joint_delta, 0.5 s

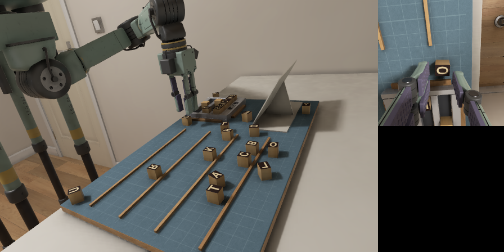R joints -77 101 76 123 -106 -96 58, 606 95 76, 1 1 -100, -96 27 0, 30. Torso joints 583. Base. Camera 893 -506 295, -40 83 -39, 92 36 -16

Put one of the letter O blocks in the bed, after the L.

R498496507506504506499500
